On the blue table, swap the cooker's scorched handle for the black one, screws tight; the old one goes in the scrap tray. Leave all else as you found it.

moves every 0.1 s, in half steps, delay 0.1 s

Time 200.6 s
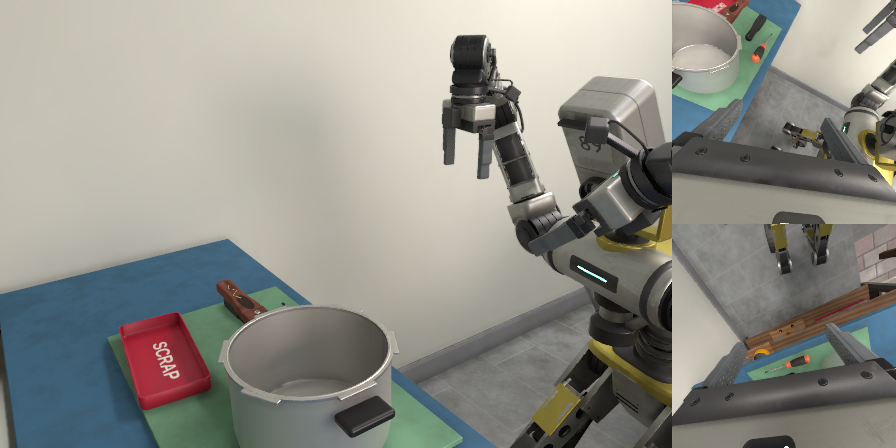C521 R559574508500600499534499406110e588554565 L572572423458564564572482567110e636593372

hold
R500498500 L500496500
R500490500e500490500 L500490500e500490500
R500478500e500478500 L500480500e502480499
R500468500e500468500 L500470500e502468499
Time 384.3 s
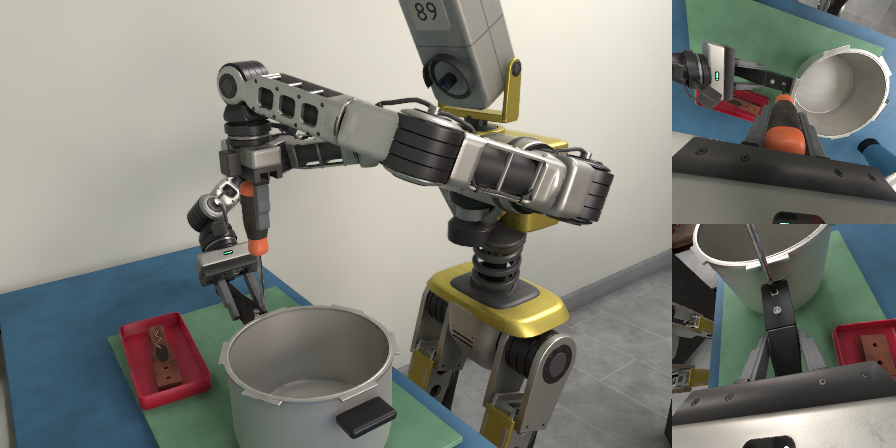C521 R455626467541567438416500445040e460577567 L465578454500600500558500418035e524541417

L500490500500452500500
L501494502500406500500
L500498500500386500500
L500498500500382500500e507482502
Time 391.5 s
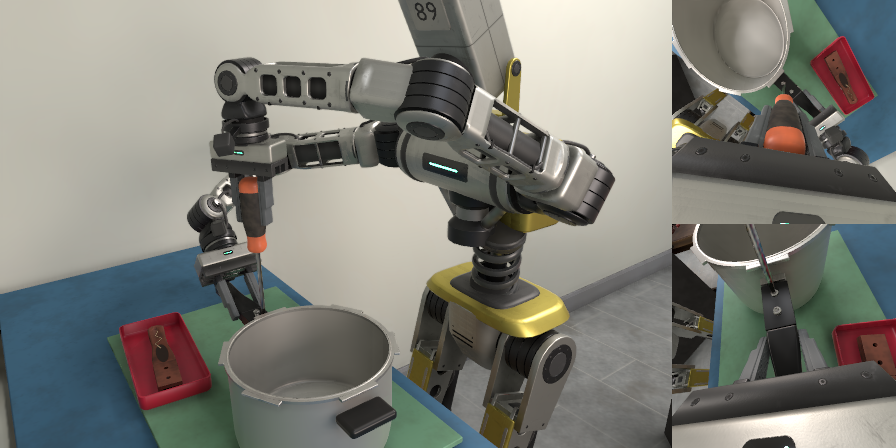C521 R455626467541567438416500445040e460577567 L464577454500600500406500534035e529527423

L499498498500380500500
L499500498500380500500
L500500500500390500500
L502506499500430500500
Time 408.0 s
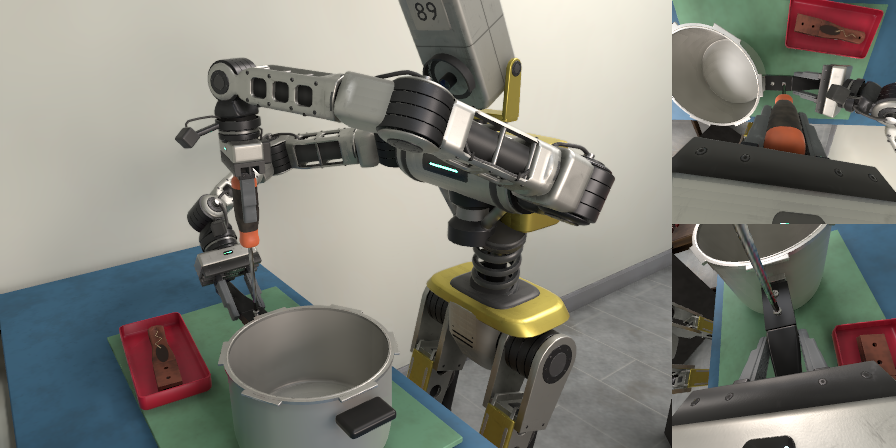C521 R455626467540567438416500446040e460576567 L460577461500600499471501596035e523533428

L500506500499620498500
L500506500499620498500
L502506499501620498500
L501506498502620499500
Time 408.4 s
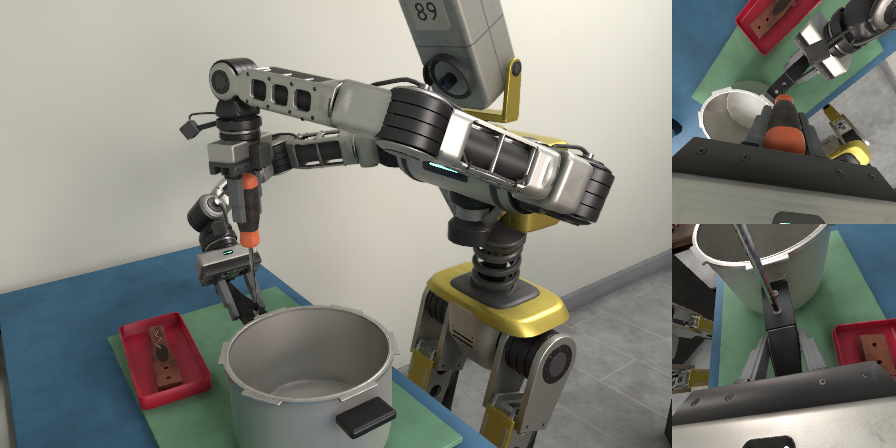C521 R455626467540567438416500446040e460577567 L460577461500600499553501585035e522535427

L501506498500620500500
L499504498499618498500
L500504500499618498500
L500504500499618498500
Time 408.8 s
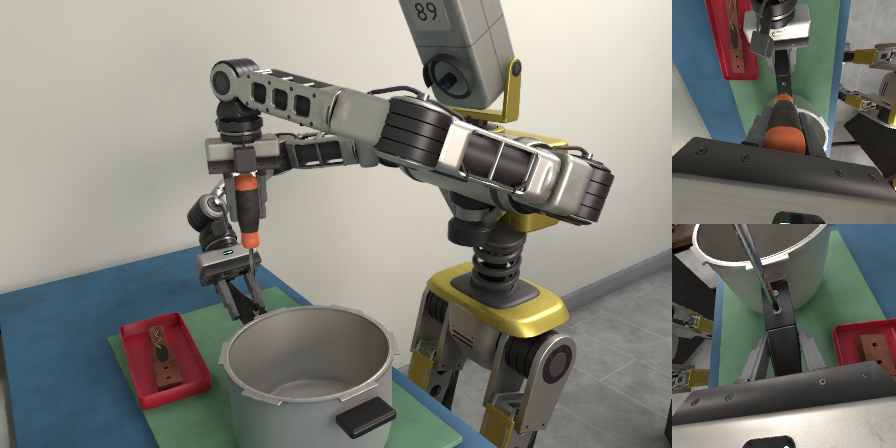C521 R455626467540567438416500446040e460577567 L460578461499600500599501514035e522538425

L499504498500620500500
L499504498500620500500
L499504498500610500500e499504498
L500504500500570500500
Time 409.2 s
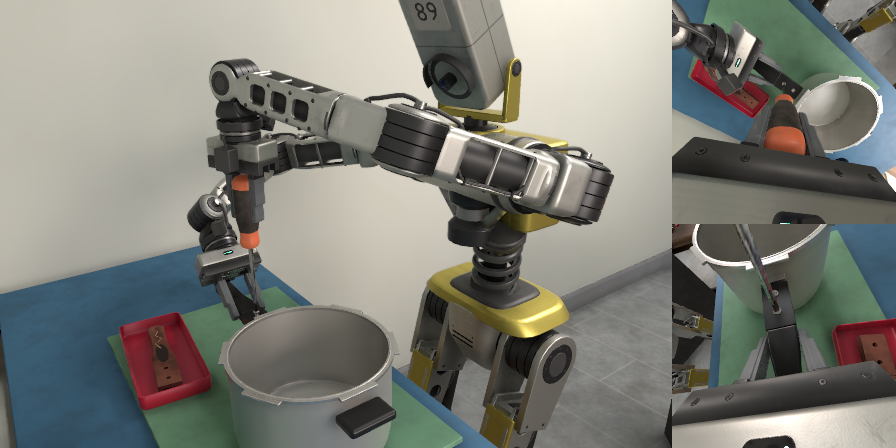C521 R455626467540567438416500446040e460577567 L460578460499600500575501433035e521540425

L500504500500528500500
hold
hold
L500496500
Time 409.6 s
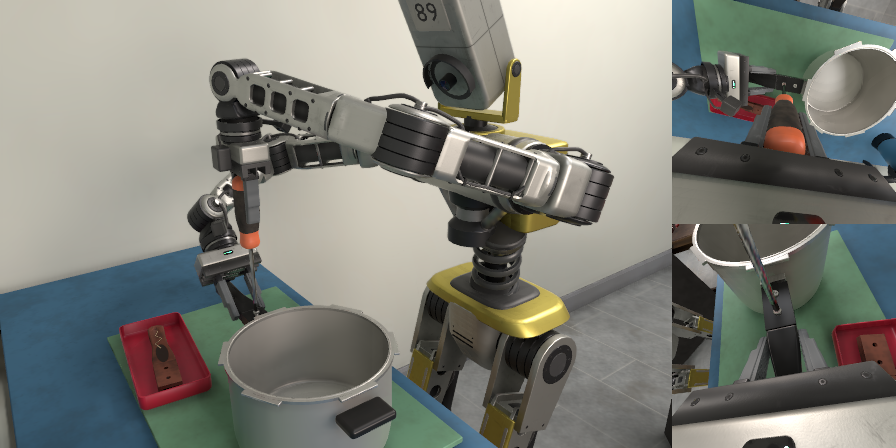C521 R455626467540567438416500446040e460577567 L460578460499600500550501414035e521540425

L498490501499492498500
L498490501500452500500
L500494500500408500500
L502498499500386500500
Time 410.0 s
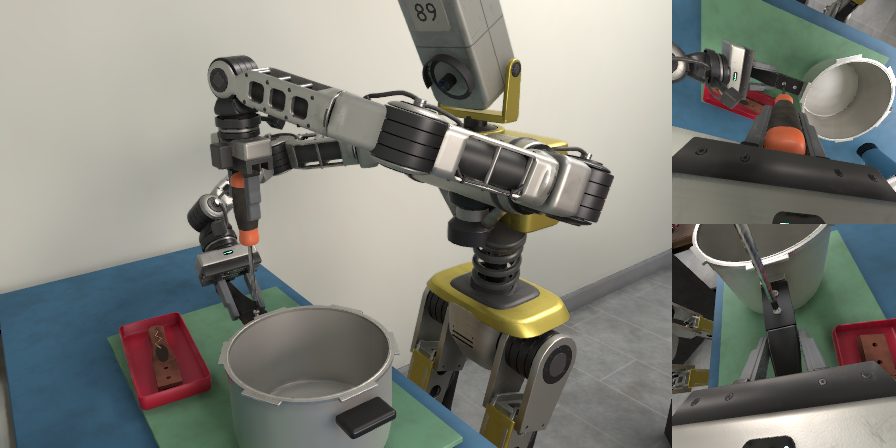C521 R455626467540567438416500446040e460577567 L460577461500600500570500428035e521539426

L500500500500382500500
L501500502500380500500
L501498502500380500500
L500498500500382500500
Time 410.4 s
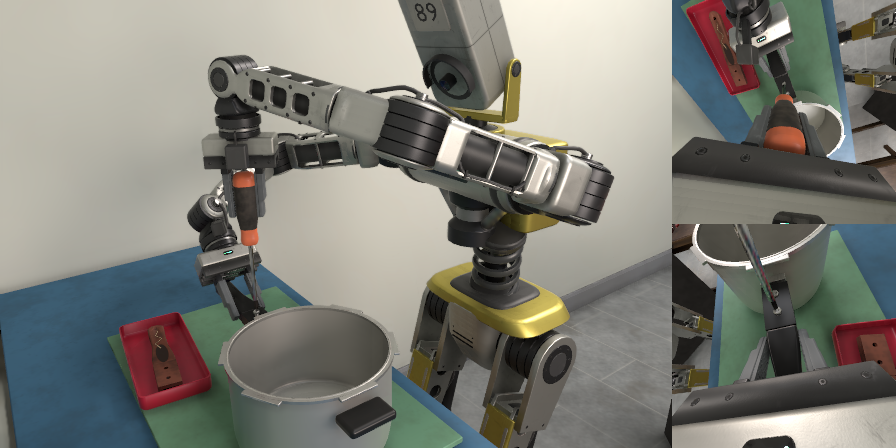C521 R455626467540567438416500446040e460577567 L460576461500600500600500508035e522538426

L500498500500382500500
L500500500500382500500
L499500502500382500500e505484505
L498500501500380500500
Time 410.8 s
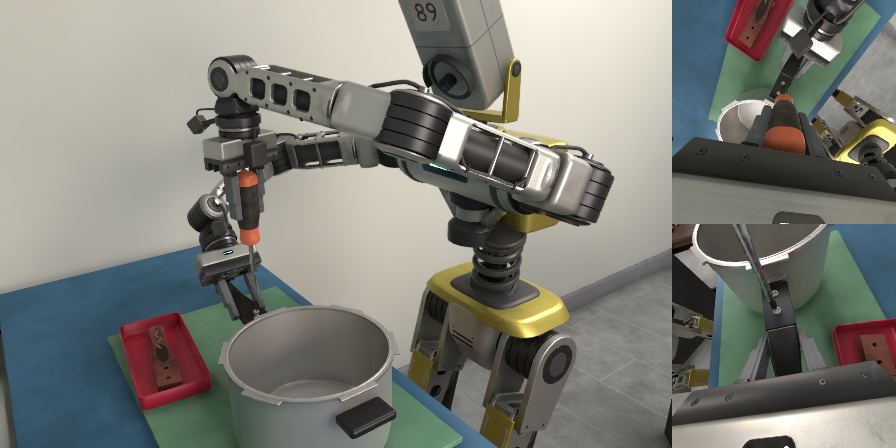C521 R455626467540567438416500446040e460577567 L460576461500600500558500581035e522536427

L500498500500380500500
L500500500500382500500
L499498498498382501500
L499500498498382501500
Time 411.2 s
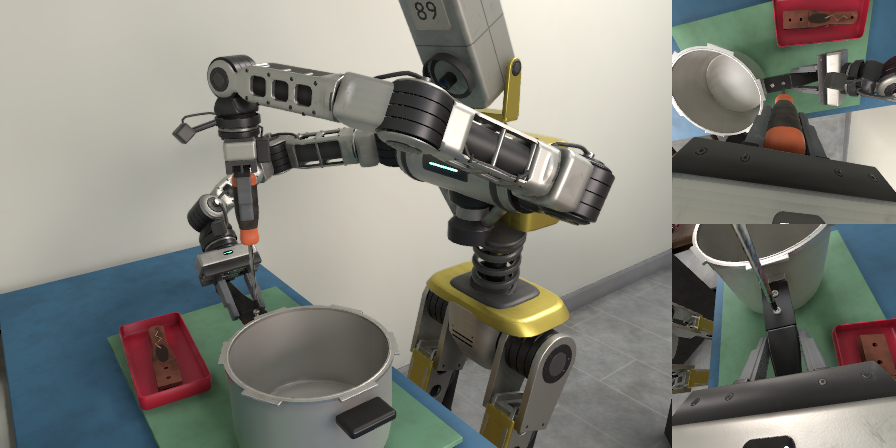C521 R455626467540567438416500446040e460576567 L460576461500600500474500597035e523533428

L498500501500382500500
L498500501500380500500
L500498500500380500500
L502498499500382500500e509482510
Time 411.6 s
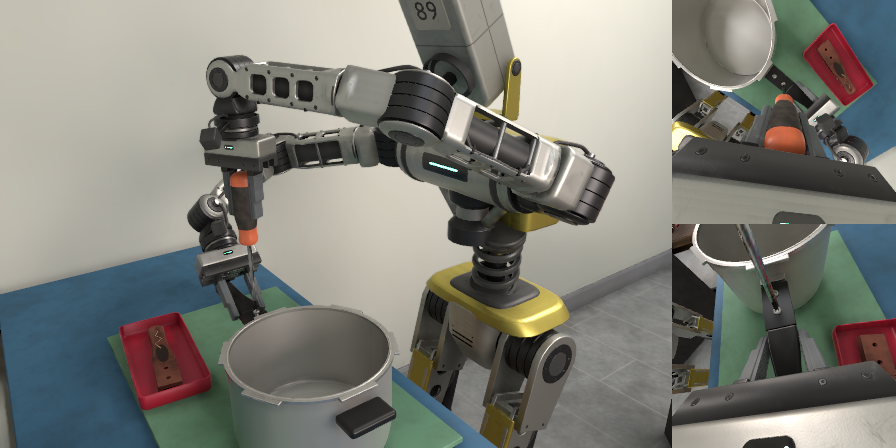C521 R455626467540567438416500446040e460576567 L460576461500600500409500541035e524531429

L500498500500382500500
L499500498500382500500
L499500498500390500500
L502506499500430500500
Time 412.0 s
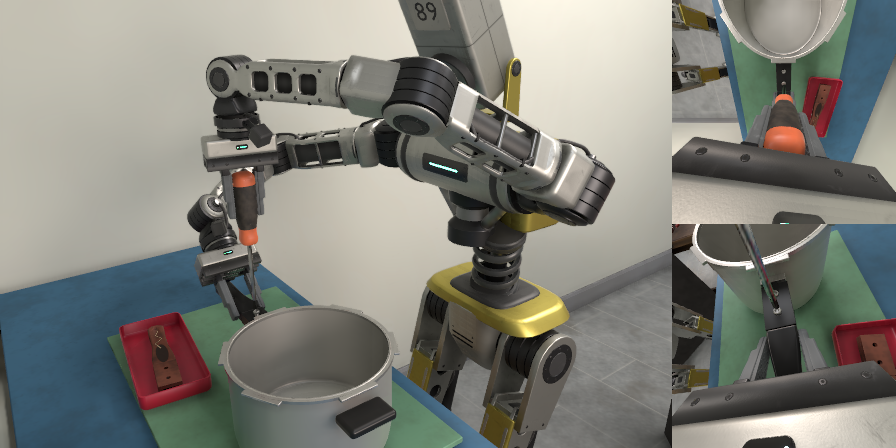C521 R455626467540567438416500446040e460577567 L460576460500600500410500457035e525527432

L500512500500482500500
L500510500500544500500
L500504500500592500500
L500504500500616500500
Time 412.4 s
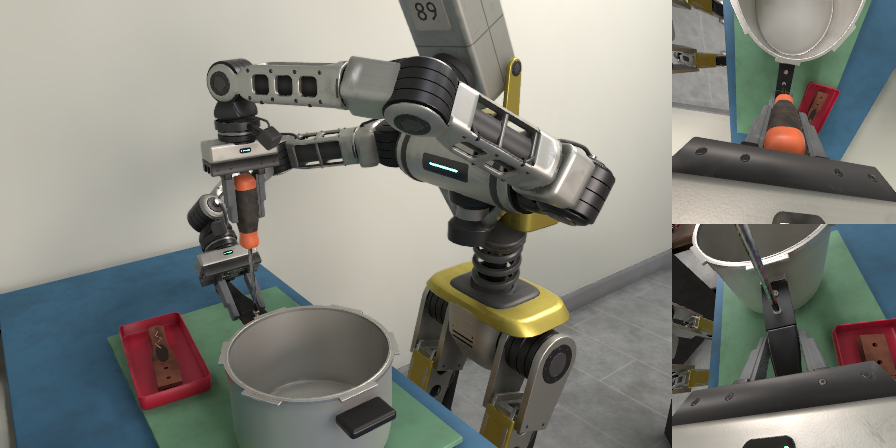C521 R455626467540567438416500446040e460577567 L460578461500600500409500459035e525527431

L498504501500620500500
L500504500500620500500
L500504500500620500500
L500504500500622500500
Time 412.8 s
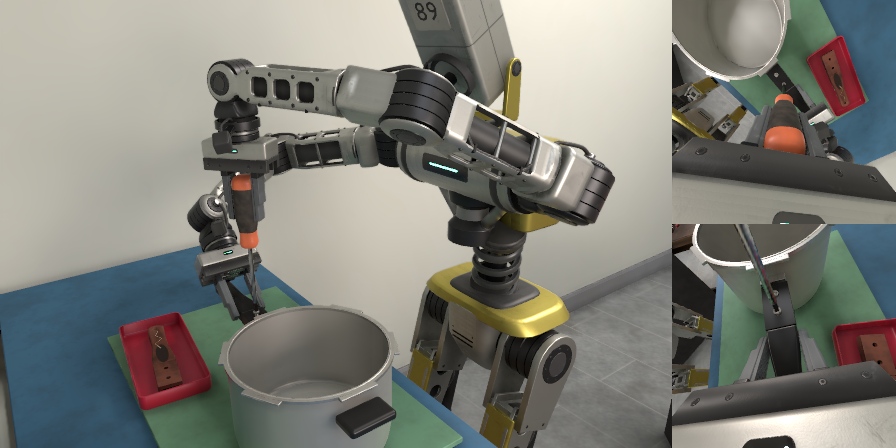C521 R455626467540567438416500446040e460577567 L460578461500600500410500543035e524530429

L501504502500622500500
L500504500500620500500
L500504500500620500500
L500504500500622500500
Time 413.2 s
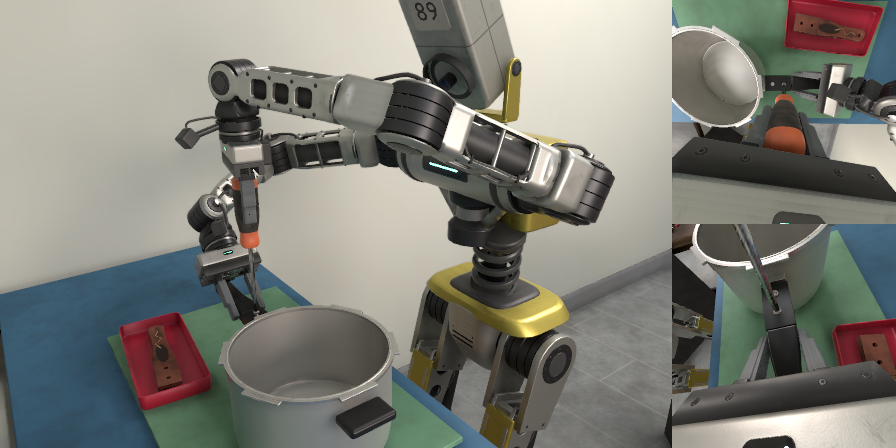C521 R455626467540567438416500446040e460577567 L460578461500600499476500597035e523533428

L500504500500622500500e498508494
L500504500500620500500
L500504500500620500500
L499504498500622500500
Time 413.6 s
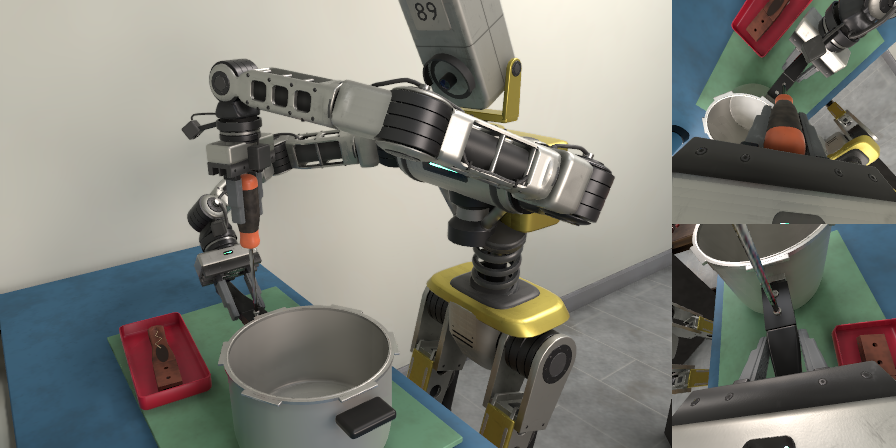C521 R455626467540567438416500446040e460577567 L460578461500600499560501580035e522535427

L499504498500622500500
L499504498500620500500
L499504498500620500500
L499504498500622500500
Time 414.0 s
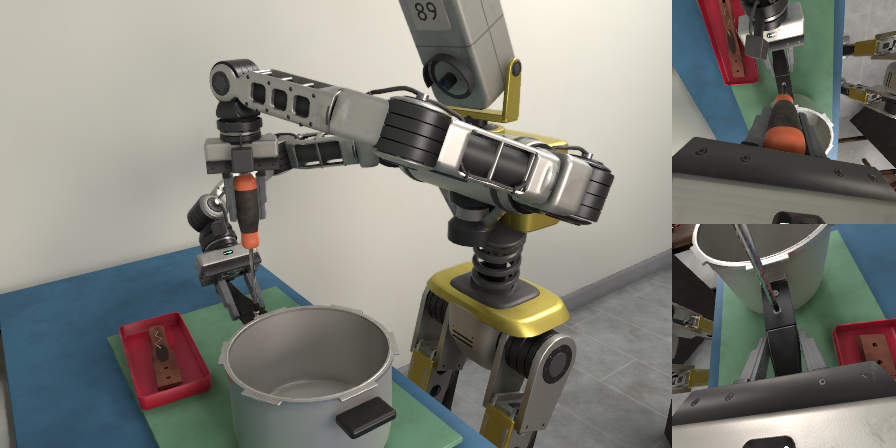C521 R455626467540567438416500446040e460577567 L460578461499600500600501505035e522538426

L499504498500622500500
L499504498500620500500
L498504501500612500500
L498504501500572500500
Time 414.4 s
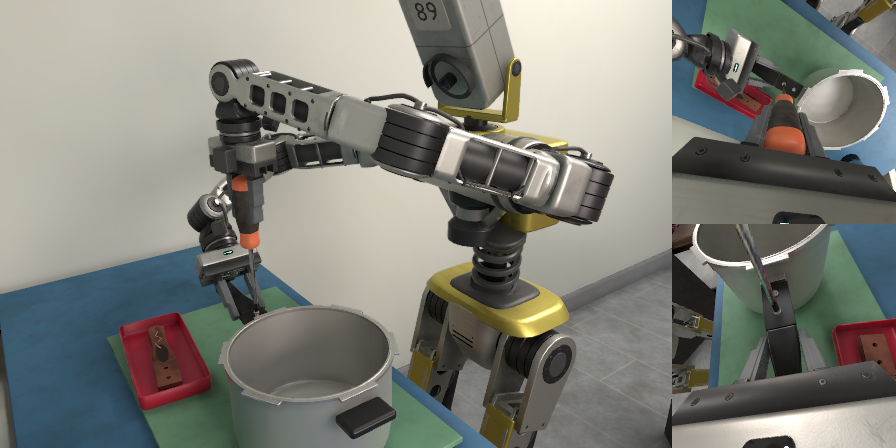C521 R455626467540567438416500446040e460577567 L460578460500600501568501427035e521540425

L500504500500528500500
L500504500500506500500
hold
L500502500
L500496500
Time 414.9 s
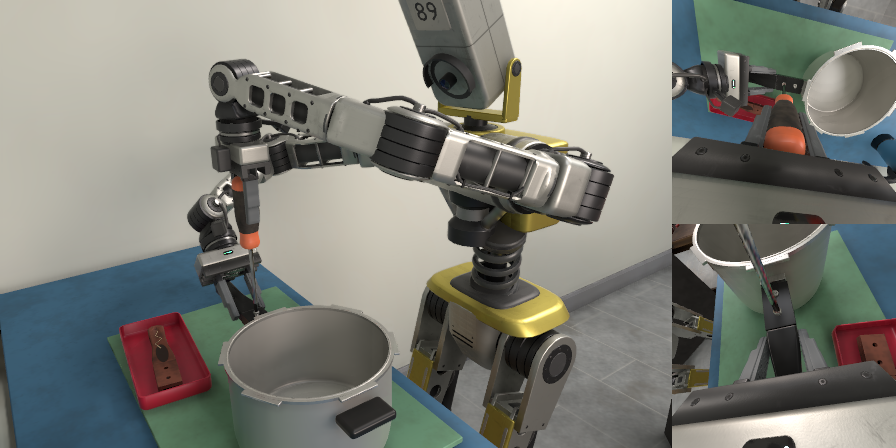C521 R455626467540567438416500446040e460577567 L460578460500600500551501414035e521541425

L500490500500494500500
L500490500500452500500
L501494502500408500500
L500498500500386500500
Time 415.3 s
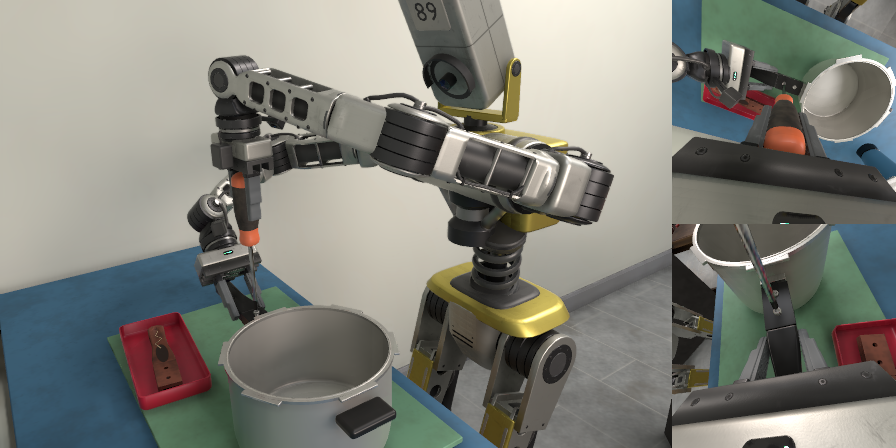C521 R455626467540567438416500446040e460577567 L460577460500600500570500429035e521540425

L500500500500382500500e505484503
L500500500500382500500
L501498502500382500500
L501498502500382500500
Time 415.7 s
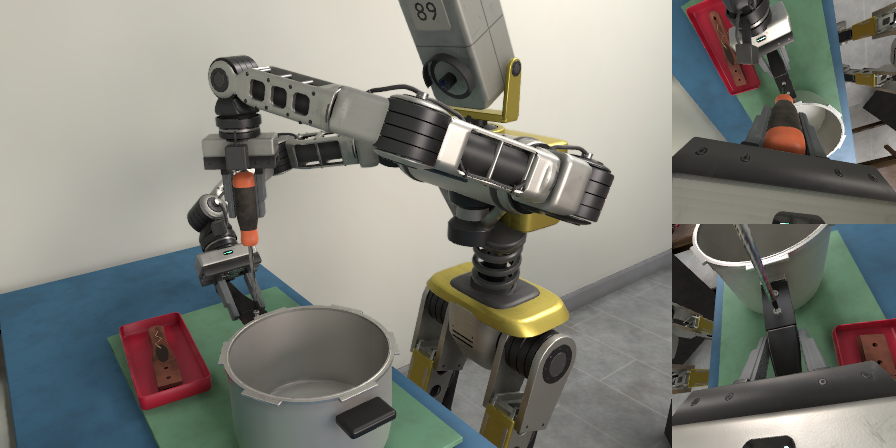C521 R455626467540567438416500446040e460577567 L460577460500600500600500507035e522537426

L500498500500380500500
L500500500500380500500
L498500501500382500500
L498500501500382500500
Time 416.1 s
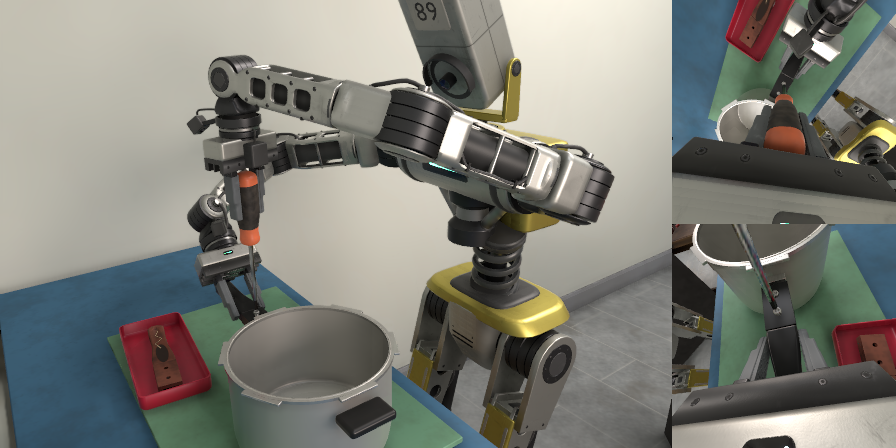C521 R455626467540567438416500446040e460577567 L460577461500600500558500582035e522536427

L500498500500382500500
L500498500500382500500
L500500500500380500500
L498500501500380500500
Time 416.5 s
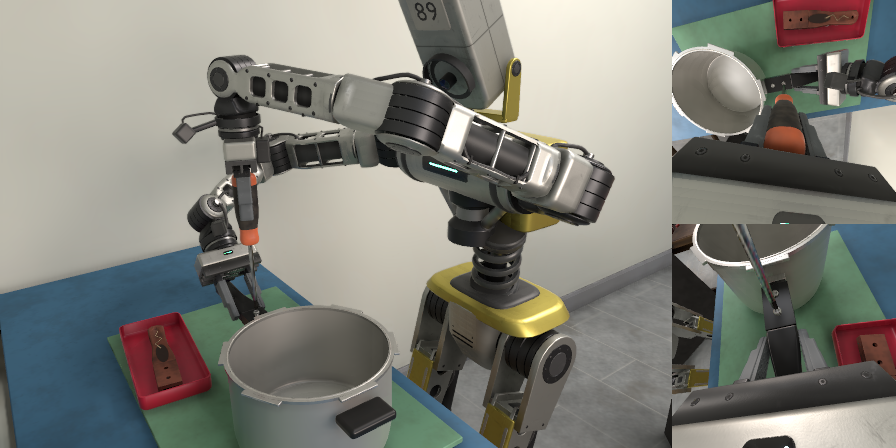C521 R455626467540567438416500446040e460577567 L460576461500600500474500597035e523533428

L499500498500382500500e507482509
L499498498500382500500
L500498500500382500500
L500500500500382500500
